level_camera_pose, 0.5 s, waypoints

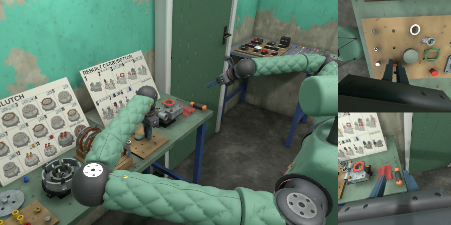R 235 610 1308, -62 62 49, 62 0 78, 48. L -82 751 1029, 0 100 0, -60 0 80, 10. Base. Camera 1626, 1 52 86, 100 -2 0
R559653577438562549562500578048 L480688507500600500440500580010 B500500500

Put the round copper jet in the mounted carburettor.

L485675514500600500419500559000
